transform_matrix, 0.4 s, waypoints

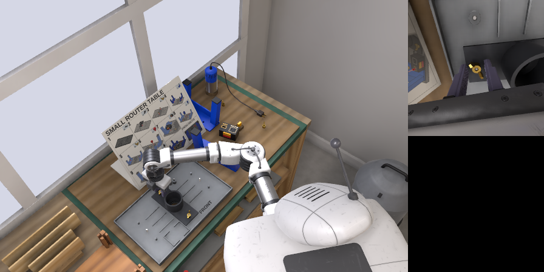R 651 381 44, 0 0 -100, -70 -71 0, 30. Base. Camera -170 291 1392, 62 -8 -78, -17 -98 -4
matrix: 0.714 -0.700 0.000 0.651 -0.700 -0.714 -0.005 0.381 0.004 0.003 -1.000 0.044; gripper: 0.030
base: 0.000 0.000 0.000

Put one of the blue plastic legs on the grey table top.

matrix: 0.820 -0.527 0.225 0.657 -0.566 -0.804 0.182 0.360 0.085 -0.276 -0.957 0.123; gripper: 0.060
